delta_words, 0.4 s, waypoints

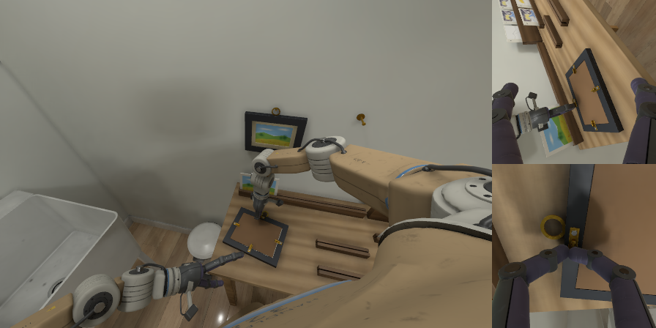R 59 706 423, 0 100 1, -35 1 -94, 0, tips 0 -13 143, 0 1 139. L -50 593 171, 82 49 29, -43 87 -25, 126, tips 0 75 146, 0 -74 147. Base. Head -31 43. Camera 741, 0 69 73, 100 0 0

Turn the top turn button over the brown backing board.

R right 2 down 10 near 18 ccw 40t500518492i500486494 L away 2 tipaway 0 E500500
